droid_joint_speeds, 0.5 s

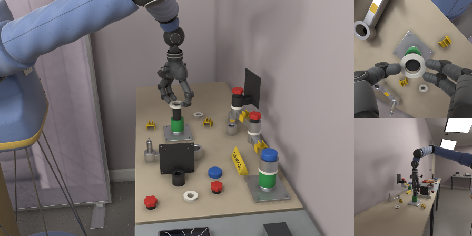R joints 117 25 -115 114 -69 16 57, 681 -59 133, 1 -2 -100, -50 87 -2, 46, tips 0 -36 160, 15 33 161, -15 32 160. Torso joints 650. Base. Camera 447 -1354 712, 16 88 -44, 98 -19 -3

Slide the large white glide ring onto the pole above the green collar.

[-0.03, 0.00, -0.01, -0.01, 0.01, -0.03, 0.00, 0.79, 0.000, 0.000, 0.000, 0.000, 0.000, 0.000, 0.000, 0.000, 0.000, 0.000, 0.000, 0.000, 0.000]
